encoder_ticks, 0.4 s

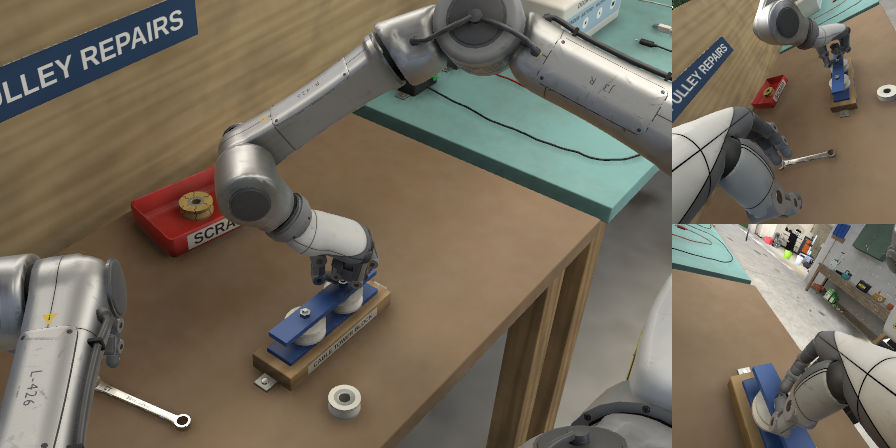R joints 110 20 -124 68 -47 96 10, 561 -60 75, 5 -14 -99, -75 -66 5, 0, tips 18 39 122, 19 62 124, 7 48 69, -11 46 61. L joints 66 87 -56 116 107 -55 -12, 594 319 179, 0 0 -100, -57 82 0, 43, tips 14 -21 134, 26 -80 135, 7 -81 135, -11 -43 71. Torso joints 670. Base. Camera 12 628 861, 50 -61 -61, -77 -64 1
3297,2274,634,2826,1511,3144,2159,0,18,39,122,19,62,124,7,48,69,-11,46,61,2803,3036,1409,3371,3263,1419,1917,43,14,-21,134,26,-80,135,7,-81,135,-11,-43,71,670,0,0,2048

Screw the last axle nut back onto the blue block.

3222,2366,630,2789,1770,3072,2539,0,18,46,120,20,55,120,7,48,69,-11,46,61,2803,3036,1410,3370,3264,1419,1915,43,14,-21,134,26,-80,135,7,-81,135,-11,-43,71,669,0,0,2048
